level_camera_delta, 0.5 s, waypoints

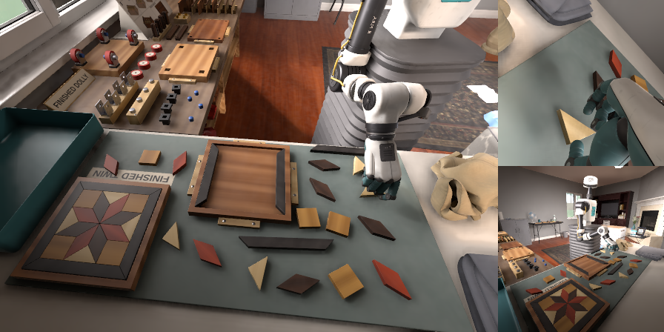R 330 506 348, 0 100 0, 9 0 -100, 22, tips 16 21 106, 17 73 107, 7 43 74, -10 40 66, -22 39 59. Base. Camera 538, 1 77 64, 100 -1 0

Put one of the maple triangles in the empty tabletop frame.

R499519501501501500499t500500500i499500500m500500500r500500500l500500500 B500500500
